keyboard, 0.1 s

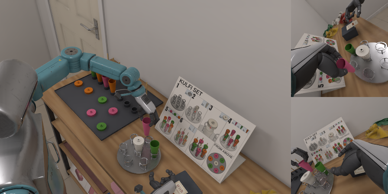R 63 940 606, -18 34 92, 98 0 19, 29, tips 15 16 124, 15 77 125, 6 43 74. L 12 928 870, -1 100 0, -80 0 60, 35, tips 15 -22 124, 21 -72 125, 4 -71 125. Base. Camera 1083, 0 67 74, 100 -1 0

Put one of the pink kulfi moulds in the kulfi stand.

R> x1 L> d3 s6 x14
